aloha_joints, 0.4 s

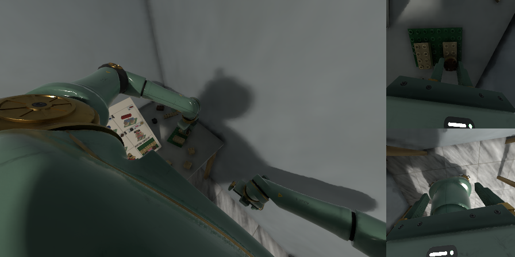R joints 66 17 -119 93 -144 68 -105, 321 -71 724, 0 0 -100, 0 -100 0, 110. L joints 66 56 -99 99 83 -82 166, 404 343 806, 1 17 -99, 100 -3 0, 30. Torso joints 378. Base. Head 40 54. Camera 107 46 1404, 44 37 -81, 64 -77 0
[1.161, 0.972, -1.725, 1.735, 1.443, -1.429, 2.891, 0.28, 1.158, 0.295, -2.081, 1.625, -2.510, 1.194, -1.831, 1.00, 0.378, 0.000, 0.000, 0.000, 0.699, 0.951]

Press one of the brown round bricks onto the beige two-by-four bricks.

[1.159, 0.974, -1.725, 1.738, 1.443, -1.427, 2.890, 0.00, 1.159, 0.295, -2.081, 1.626, -2.510, 1.195, -1.831, 1.00, 0.378, 0.000, 0.000, 0.000, 0.698, 0.951]
